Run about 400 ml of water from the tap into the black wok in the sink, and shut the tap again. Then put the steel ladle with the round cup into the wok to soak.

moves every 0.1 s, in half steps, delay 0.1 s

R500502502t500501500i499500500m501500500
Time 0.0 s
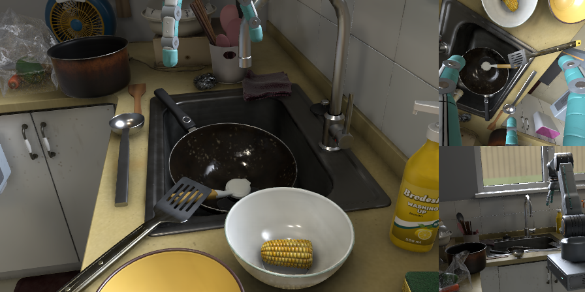C531 R492538384500600500401500487142t500418647i571541647m429541647e413471387

R500504502500488500500t500512500i490494500m510494500
R500508504500470500500
R500512504500444500500t500510499i491495499m509495499
R500516506500418500500t500507499i491495499m509495499
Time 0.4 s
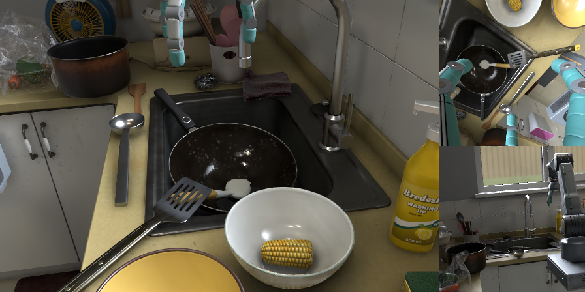C531 R492539384500600500404500472123t500430647i560535647m440535647e414471387

R498516506500400500500t500506500i490495500m510494500
R498516506500392500500t500505500i490494500m510494500
R500514506500390500500t500506500i495497500m505497500
R500514504500390500500t500507500i496497500m504498500
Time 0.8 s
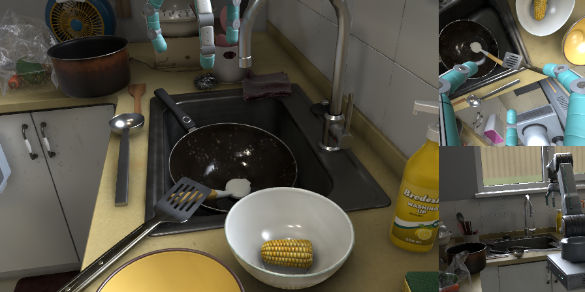C531 R492541385500600500438500421101t500438646i549529647m451528647e414471387

R500516504500390500500t500508500i497498500m503498500
R500516504500390500500t500500501i494496500m506496500
R500516506500390500500t500511500i480488497m520488497
R499518508502390500500t500503500i499500500m501500500
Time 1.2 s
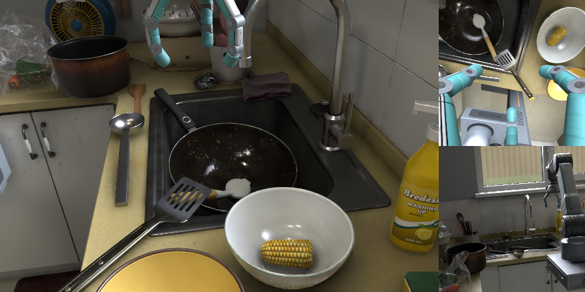C531 R492544386500600500509500400074t500448647i537521646m463521646e414472388

R499518508502390500500t500502499i501501500m499501500
R500518506500390500500i509506501m491506501
R500518506500390500500t500499500
R500520506500390500500i504502500m496502500
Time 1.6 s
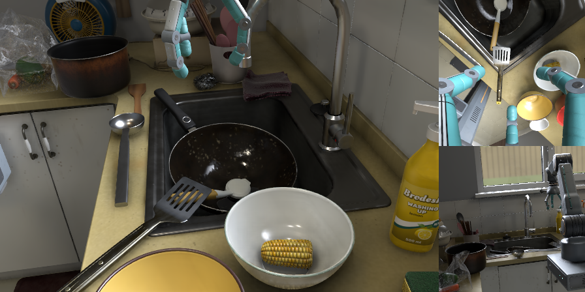C531 R492546387500600500562500422087t500447646i544526647m456526647e415472388

R500520506500390500500
R500520506500390500500
R499518508500390500500
R499518508500390500500
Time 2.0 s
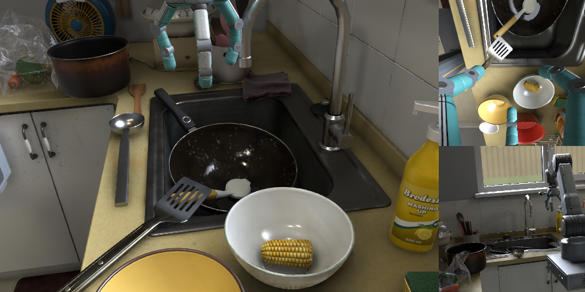C531 R492550388500600500599500485090t500447647i546526646m454526646e415472388

R499516508500390500500
R500514504500388500500
R500512504500388500500
R500510504500390500500
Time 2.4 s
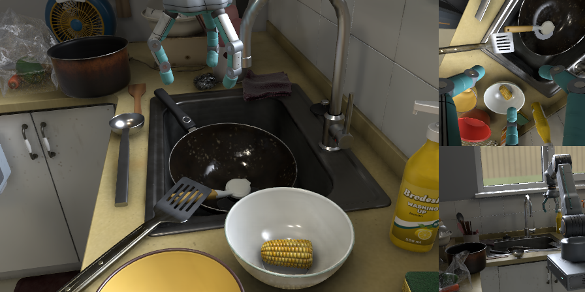C531 R493552389500600500590500543090t500447647i546526646m454526646e416473389

R500510504500390500500
R500510504500390500500
R498512504500390500500
R498512504500390500500
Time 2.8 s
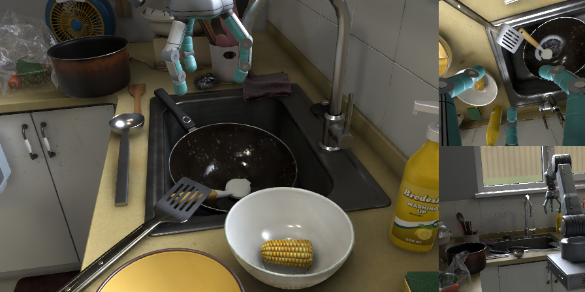C531 R493554389500600500537500593090t500447647i546526646m454526646e416473389

R498510504500402500500
R500510504500420500500
R500508504500446500500
R500506502500472500500
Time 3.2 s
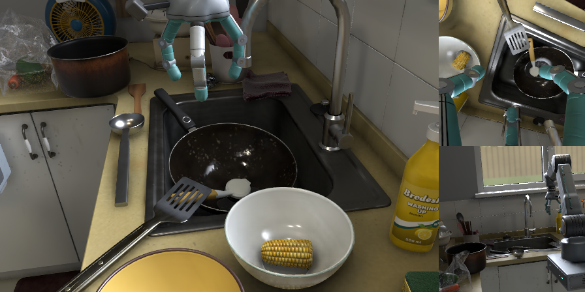C531 R493555390500600500495500600090t500447647i546526646m454526646e416473389

hold
hold
hold
hold
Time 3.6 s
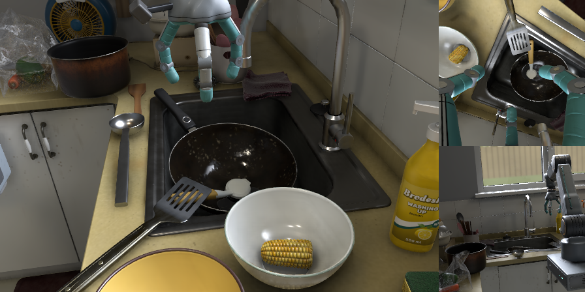C531 R493555390500600500490500600090t500447647i546526646m454526646e416473389

hold
hold
R498502502
hold
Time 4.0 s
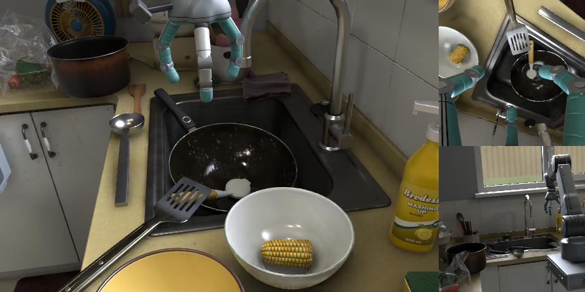C531 R493555390500600500490500600090t500447647i546526646m454526646e416473389

hold
R502502502t500501500i499499500m501499500
R517504507506502494500t500512500i489494500m511494500
R539506513511504487500
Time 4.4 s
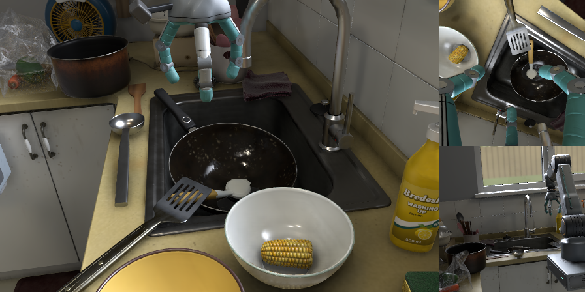C531 R493555390501600501491499600083t500450647i543525647m457525647e417473389

R561510521518506477500t500512500i489494500m510494500
R578512526522508472500t500512500i490494500m510494500
R588512529526510470500t500512500i490494500m510494500
R594512532527510468500t500512500i490494500m510494500
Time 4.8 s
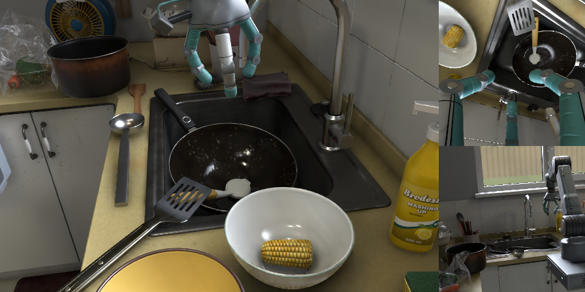C531 R508557395518597514495487599048t500469647i528516647m472516647e420476388

R594512532527510466500t500512500i490494500m510494500
R596512532529510464500t500512500i490494500m510494500
R596512532529512464500t500511500i489494500m511494500
R596514532529512466500t500506500i495497500m505497500
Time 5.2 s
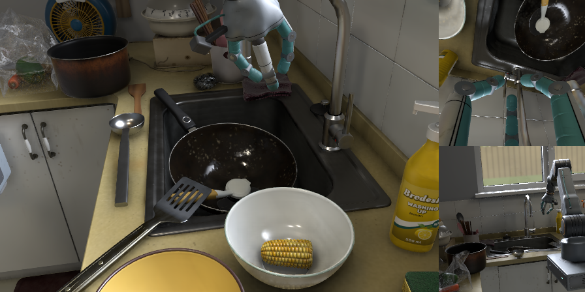C531 R524559400535590526496473596023t500482647i518510647m482510647e426481386

R601516538527510468500t500503500i495497500m505497500
R607518543524508470500t500504498i496498498m504498498
R610522549518506475500t500508496i491495495m509495495
R610524553513506483500t500499500i499500500m501499500
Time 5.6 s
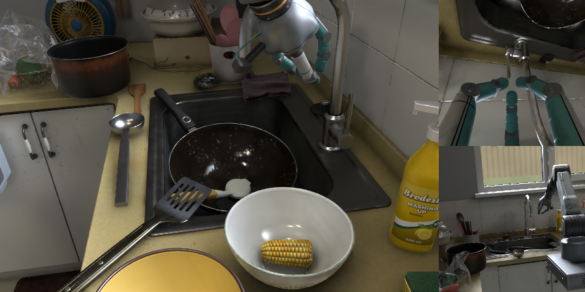C531 R542561407551578536496461592009t500489645i511506645m489506645e435490387

R602526554t500497502m499501502
R592526551504502494500t500496502
R575522546
R557518535
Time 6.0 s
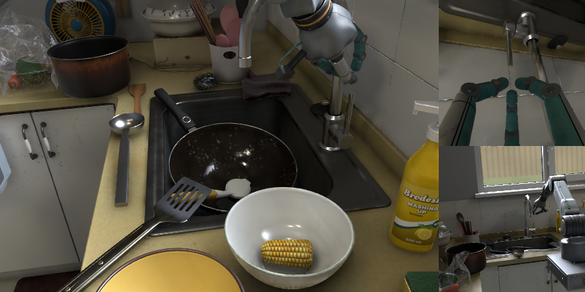C531 R559565415555575537496458591012t500486647i512507646m488507647e447507390

R534510521
hold
hold
hold
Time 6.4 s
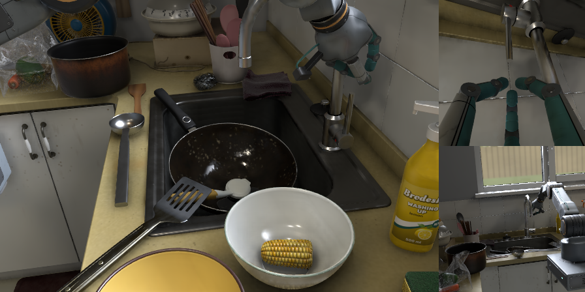C531 R564566418555575537496458591013t500485646i512507646m488507647e451515392

hold
R498508500t500505500i496498500m505497500
R498514500
R498524502t500505500i496497500m505497500
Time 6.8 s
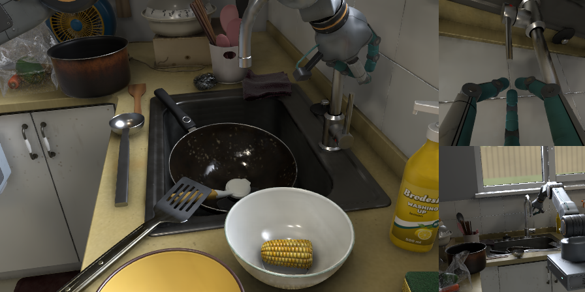C531 R564567418555574537495458591006t500489647i510506647m491506647e451515392

R498528502t500505500i496497500m505497500
R498532502t500505500i496497500m505497500
R498532500t500505500i495497500
R498534500t500505498i494497497m507496496
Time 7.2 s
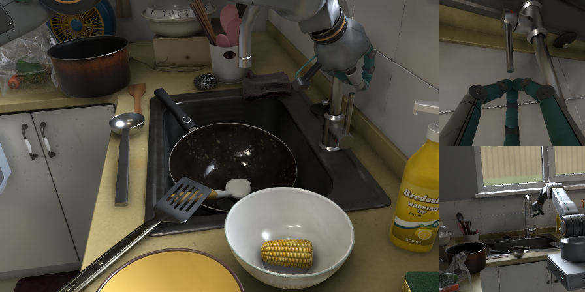C531 R564572418555574537496458591000t500493648i507504648m493504649e451516392

R498534500t500506497i493496496
R498536500i494497497
R498534502i493496496m507495496
R498530502
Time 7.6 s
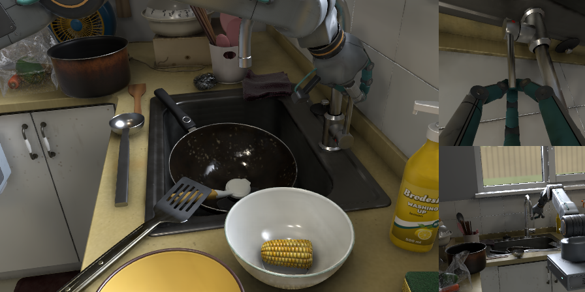C531 R564579418555574537496458591000t500493647i507504647m494504648e452517392

R496524502
R488518499
R478510496m507496496
R464504495
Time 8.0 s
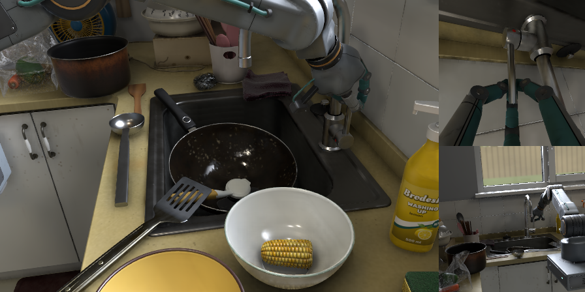C531 R562581417556574537495458591000t500493648i507504647m494504648e451516392

R456504495i494496497m508496496
R448506494t500515491i482489487m519489486
R444508492t500526483i470482474m531482473
R446512492t500530478i465480466m536479465
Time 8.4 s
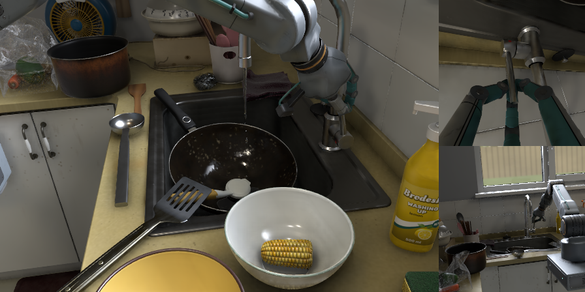C531 R554582416556574538495458590000t500496646i504502646m495504647e447507391

R450516492
R460516493i467482468m535478465
R472514494
R482510497
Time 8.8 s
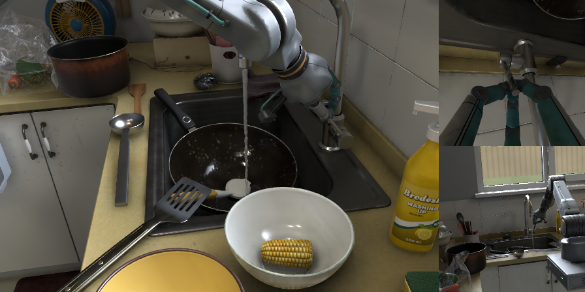C531 R549584415556574537495458591000t500496646i505502646m495505647e444502390

hold
Ri466481467
hold
hold
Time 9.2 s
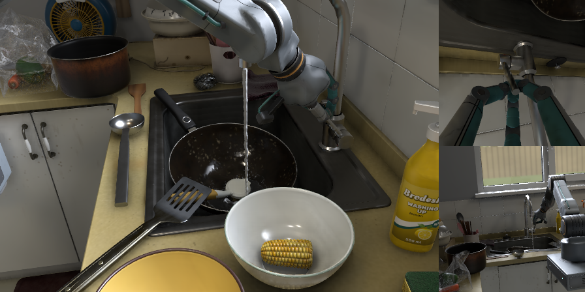C531 R549584415556574537495458591000t500497646i505502646m495505647e444501390

R496500500
R502494500
R494484500
R484472497
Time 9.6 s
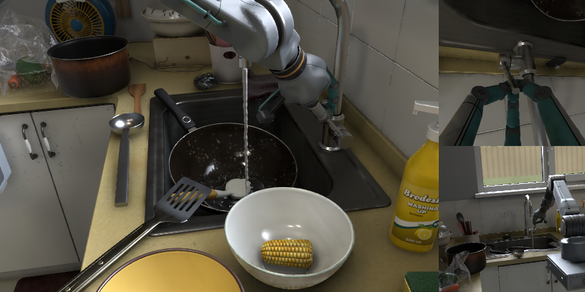C531 R548583415555574537496458591000t500496646i506503647m496505647e444501390

R470460496t500525482i468482470m532478469
R462458495496496500500t500521486i472484476m528481475
R458470497490486497500t500524483i469482472m530479471
R458492497484474495500t500526481i466481468m533478467
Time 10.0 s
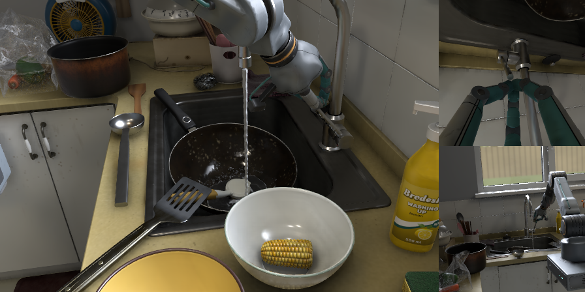C531 R542576414554575537491461592000t500496646i506503647m496505647e438494390

R460512499479466492500t500527480i465480466m534477465
R466524499477462492500
R476532500477462492500
R490540501481466492500t500522484i470484474m528481473
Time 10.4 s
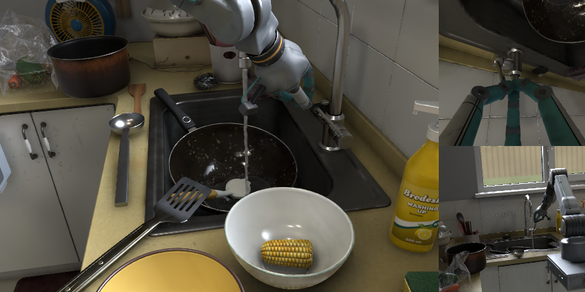C531 R537580414550578539469474592000t500496646i506503647m496505647e437492389

R508546505486478495500t500516489i477488482m522485482
R524548506t500509493i485493489m514489489
R532540507t500503498i493498496m506494496
R528532504t500501499i495500498m504496497
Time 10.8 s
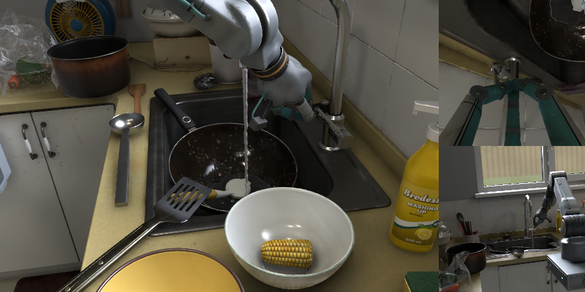C531 R540587415548579539462479590000t500494646i507503647m495505647e442498390

R516520503500500500500i495500498m504496497
R506510502
Rt500503498
hold
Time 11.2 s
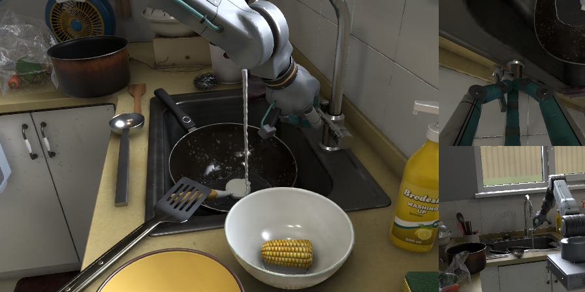C531 R542589415548579539462479590000t500493646i508504647m495505647e444501390

hold
hold
hold
hold
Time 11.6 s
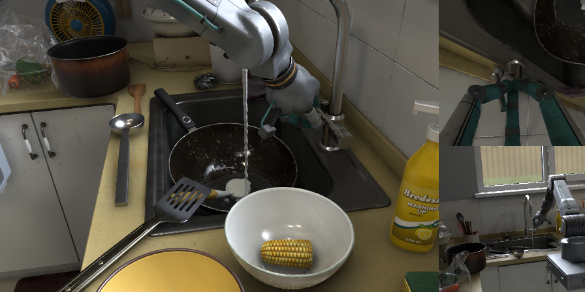C531 R542589415548579539462479590000t500493646i508504647m495505647e444501390

hold
hold
hold
hold
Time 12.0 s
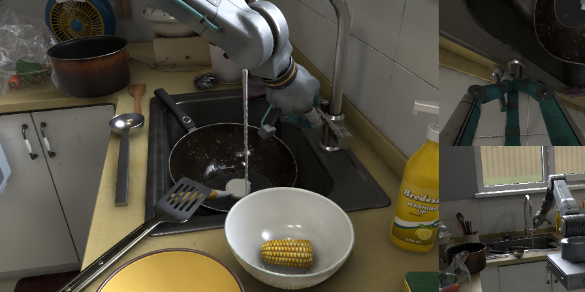C531 R542589415548579539462479590000t500493646i508504647m495505647e443501390

hold
hold
hold
hold
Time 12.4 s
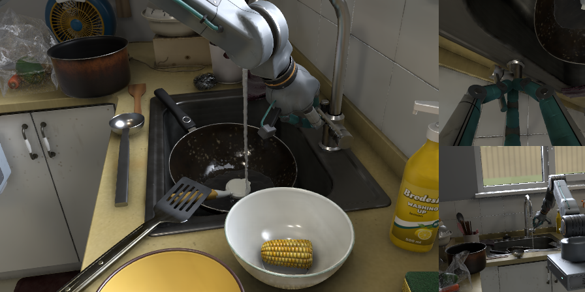C531 R542589415548579539462479590000t500493646i508504647m495505647e443501390

hold
hold
hold
hold
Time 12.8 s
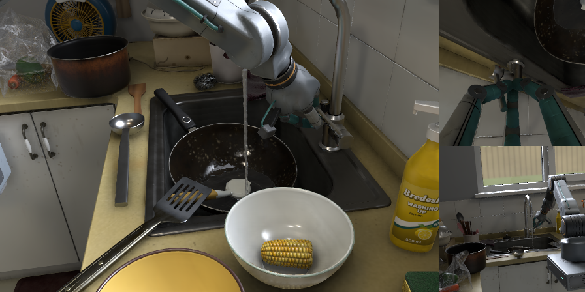C531 R542589415548579539462479590000t500493646i508504647m495505647e443501390

hold
hold
hold
hold
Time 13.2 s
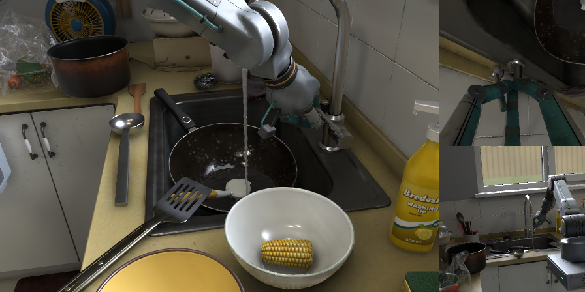C531 R542589415548579539462479590000t500493646i508504647m495505647e443501390

hold
hold
hold
hold
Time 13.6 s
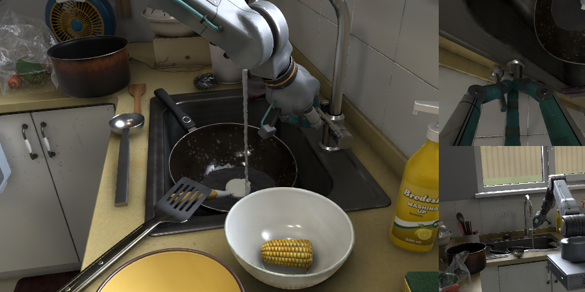C531 R542589415548579539462479590000t500493646i508504647m495505647e443501390

hold
hold
hold
hold
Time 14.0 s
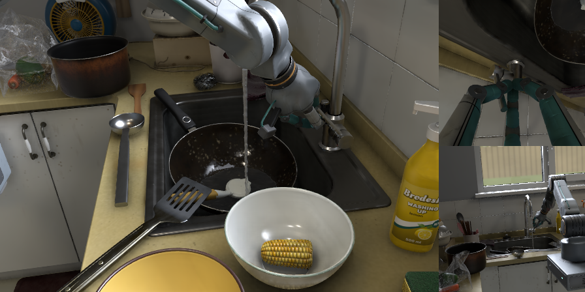C531 R542589415548579539462479590000t500493646i508504647m495505647e443501390

hold
hold
hold
hold
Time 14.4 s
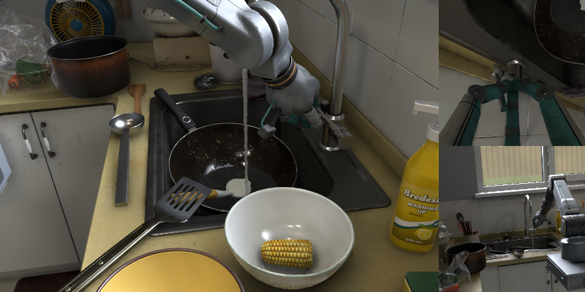C531 R542589415548579539462479590000t500493646i508504647m495505647e443501390

hold
hold
hold
hold
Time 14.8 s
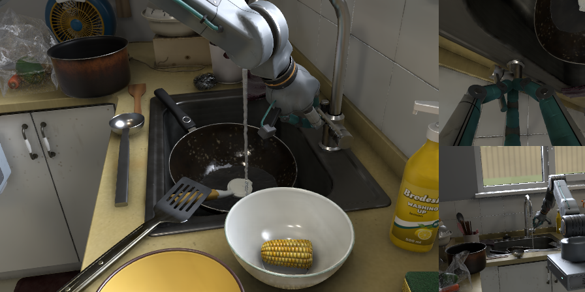C531 R542589415548579539462479590000t500493646i508504647m495505647e443501390

hold
hold
hold
Ri494499497
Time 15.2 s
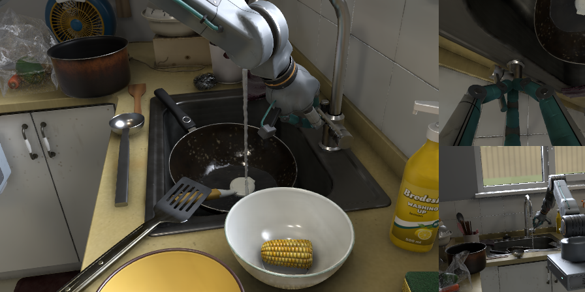C531 R542589415548579539462479590000t500493646i508504647m495505647e443501390

R500500500
R508494503
R516486503
R526478504
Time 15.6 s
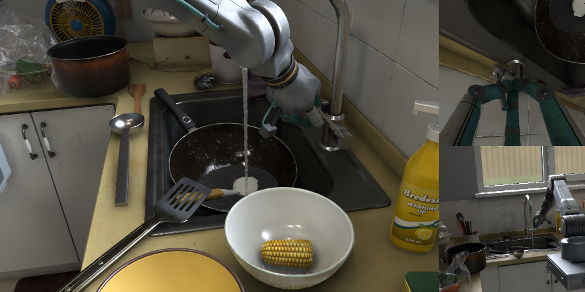C531 R543588415548579539462479590000t500493646i508504647m495505647e444502390

R532474505
R540472505t500507496i489495494m510493493
R542474505t500517489i476488482m523486481
R542478505t500526480i466483468m533480467
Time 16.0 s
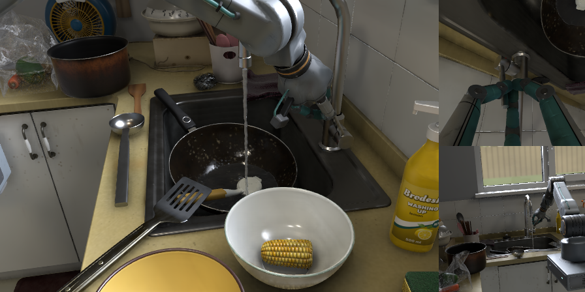C531 R550584416547579539462479590000t500495645i507503646m496505646e446506390

R540482505t500524482i469484471m530482470
R536488505t500517488i475488480m523485479
R530494502t500510493i483493488m516489487
R522496502t500503497i491497494m508494494
